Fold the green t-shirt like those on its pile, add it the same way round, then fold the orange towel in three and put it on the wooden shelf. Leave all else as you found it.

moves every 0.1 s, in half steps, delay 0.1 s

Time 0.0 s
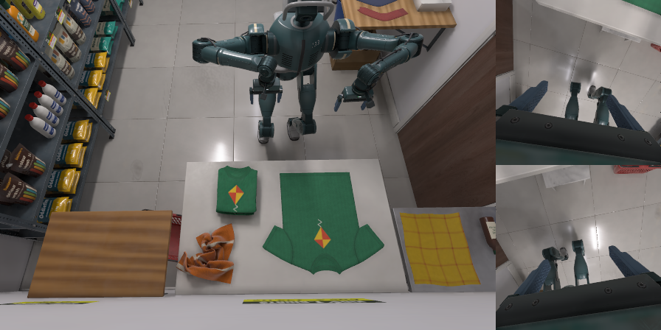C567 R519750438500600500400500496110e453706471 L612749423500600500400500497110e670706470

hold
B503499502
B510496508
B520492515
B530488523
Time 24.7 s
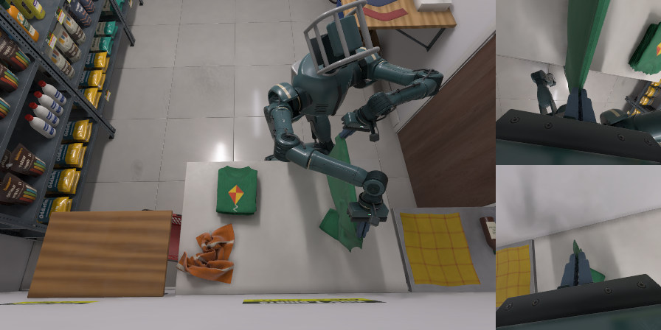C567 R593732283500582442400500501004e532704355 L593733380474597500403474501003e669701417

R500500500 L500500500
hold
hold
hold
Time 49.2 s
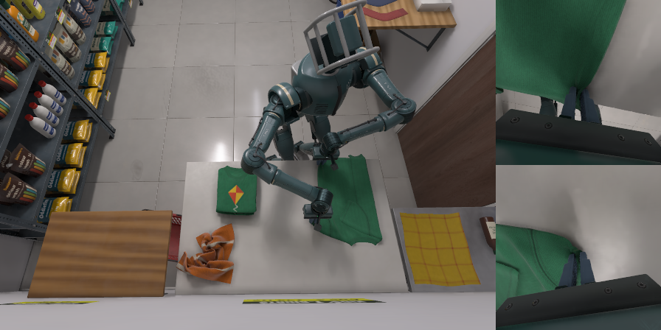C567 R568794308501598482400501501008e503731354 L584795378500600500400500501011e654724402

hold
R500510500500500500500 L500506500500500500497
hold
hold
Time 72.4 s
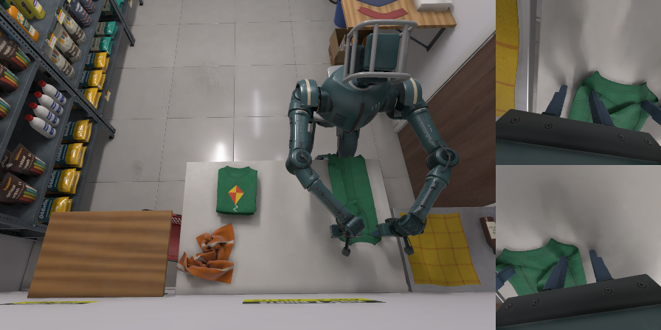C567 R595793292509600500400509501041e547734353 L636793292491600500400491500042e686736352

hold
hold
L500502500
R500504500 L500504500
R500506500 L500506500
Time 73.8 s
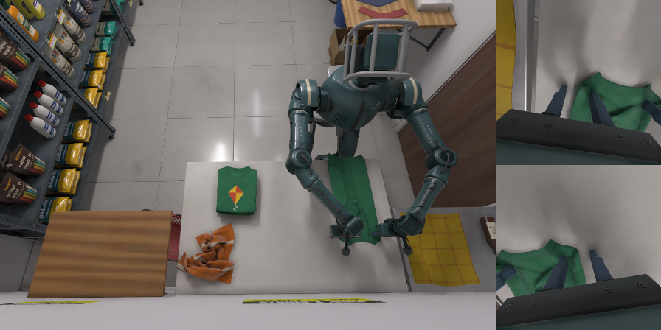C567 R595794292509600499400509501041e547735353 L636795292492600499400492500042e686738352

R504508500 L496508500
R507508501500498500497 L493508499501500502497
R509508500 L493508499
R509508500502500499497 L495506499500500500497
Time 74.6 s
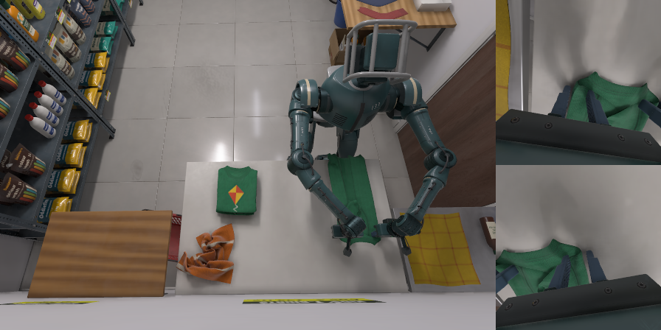C567 R597794292508600500400508501031e549735353 L635795292491600499400491501031e685738352

hold
R503506501500498500497 L498506501502500499497
hold
R500506500502500499497 L500508500500500500497
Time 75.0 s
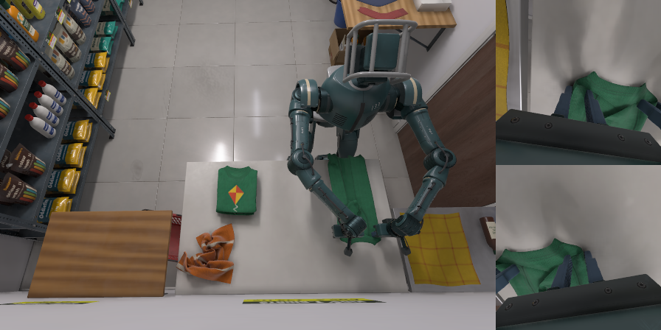C567 R597794292509600499400509500025e549735353 L634795292491600500400491500025e684738352

hold
R500508500501500502497 L500506500501500497497
hold
R498506501501500502497 L500508500502500499497
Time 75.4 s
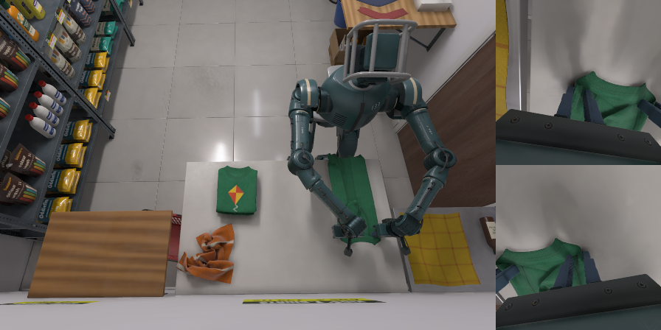C567 R598794292509600500400509500019e549735353 L634794292491600499400491500020e684738352

hold
R497508499500500500497 L503508501500500500497
hold
R498508501501500502497 L502508499501500497497
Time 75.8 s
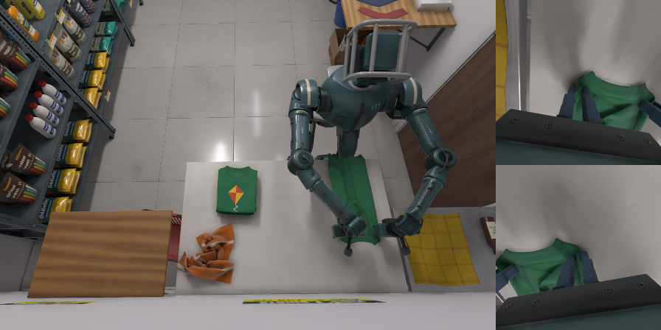C567 R598794292510600500400510501014e549735353 L634794292491600499400491500015e684738352

L502508499
R497508499501500502497 L502508499500500500497
L502508499500500500500
R500508500501500502497 L503508501501500497497
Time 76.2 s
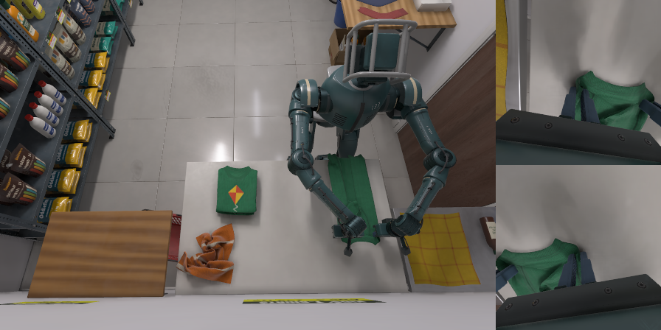C567 R597794292509600500400509501010e549735353 L634794292490600499400490500011e684738352

hold
L502508499
hold
hold
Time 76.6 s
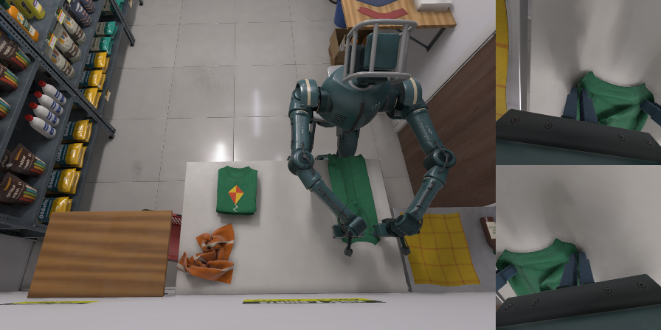C567 R598794292509600500400509501006e549735353 L634794292491600499400491500007e684738352

R498508501500500500497 L502508499500500500497
hold
R497500499497500502500 L501500502497502499500
R498490501492500502500 L502490503493502499500
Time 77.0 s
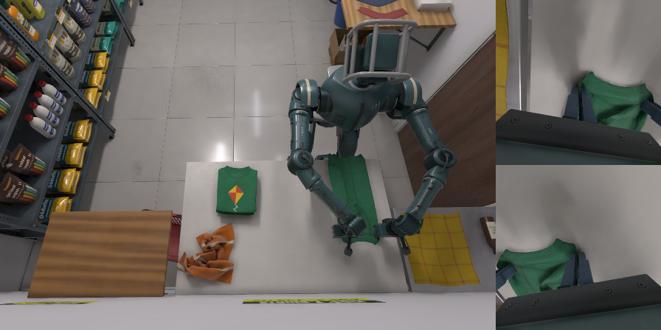C567 R598794292509600499400509501004e549735353 L634794292491600499400491500004e684738352

R498478504487500501500 L500476504487500501500
R499464505481498499505 L501462506479500500505
R500454509476498498500 L500452509476500502500
R502450512472500500500 L501450513476500502500
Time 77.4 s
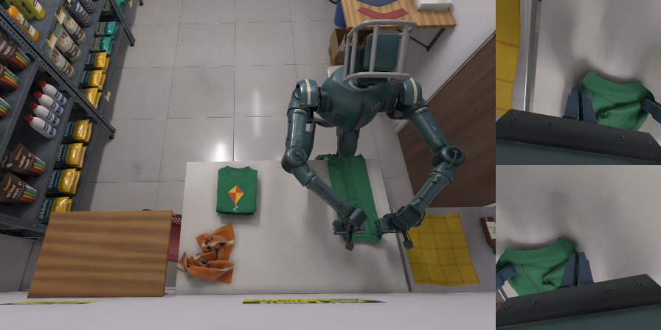C567 R597788293509599487400509499004e542732354 L634788293491599487400491502004e691735354

R502452515472500500500e455460521 L500450516473502501500e545466518
R501452518471500498500 L501452518470502501500
R500454521469498499500 L500454521469502502500
R500456525468498500500 L500456525470502503500
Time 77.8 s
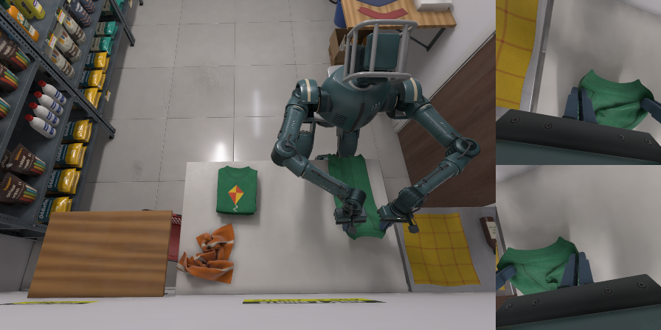C567 R598777297510593465401510497004e532723359 L634777297490593466401491505004e701728358

R501458530467498498500 L502456529470502503500
R502458531468498497500 L502458531470502503500
R502462531471498498500 L500464532470500503500
R501470530477500499500e480480521 L498470529474500503500e523482517
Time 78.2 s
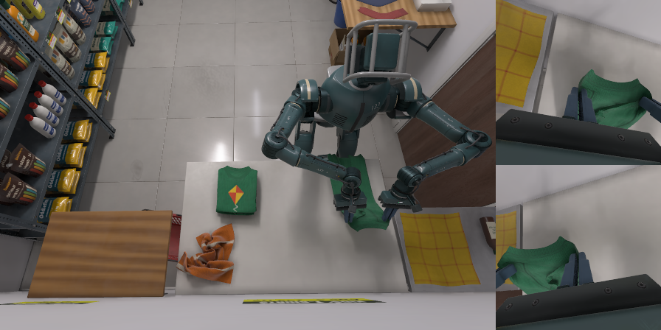C567 R598768304513582444401510493004e523718364 L634767303487582445401490509004e710724363

R499478523483500498500e484484516 L499478523482502501500
R500484516488500500500 L500486516488502500500
R502494508494500501500 L501494506
hold
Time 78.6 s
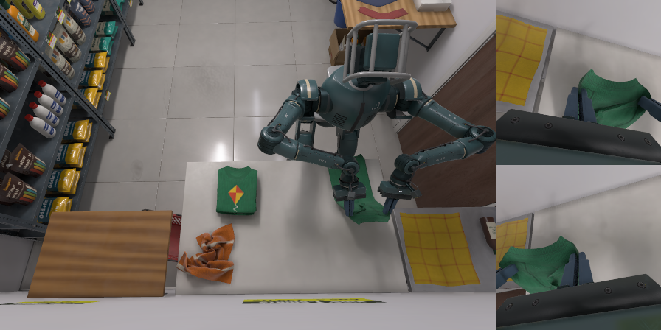C567 R598763308513574434401510491004e520715367 L634763308486574435401490511004e714721366

L500500500500500500500
hold
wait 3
R499500498 L499500498
R498500497 L501500497 B499500500
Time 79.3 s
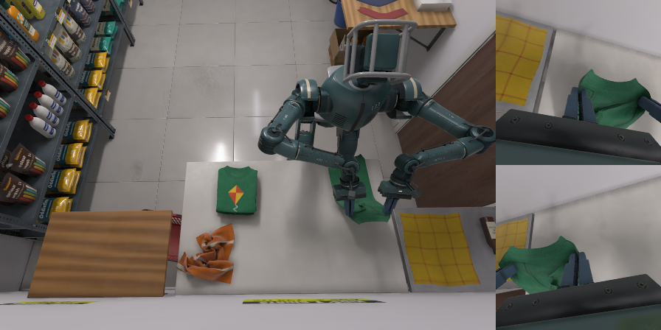C567 R598763308513574434401510492004e520715367 L634763308486574434401490511004e714721366

R500500496 L500500496 B498500500
R500500496 L501500493 B497500500
R500500491 L500500491 B495500500
R500500488 L499500489 B494500500
